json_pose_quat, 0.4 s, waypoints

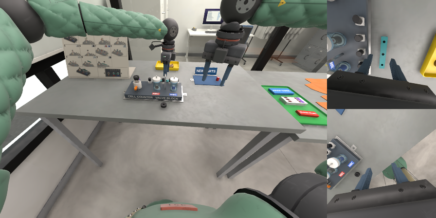R 476 -266 1022, 0 0 -100, -70 -71 0, 56. L 761 -143 931, 2 4 -100, 92 -40 0, 49. Camera 143 -18 1227, 71 -12 -69, -17 -99 0
{"right": {"position": [0.476, -0.266, 1.022], "rotation": [0.001, -0.926, 0.378, 0.001], "gripper": 0.056}, "left": {"position": [0.761, -0.143, 0.931], "rotation": [0.013, -0.836, -0.548, -0.021], "gripper": 0.049}}

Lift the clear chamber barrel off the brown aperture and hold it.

{"left": {"position": [0.712, -0.115, 0.996], "rotation": [0.034, -0.942, -0.316, -0.108]}}
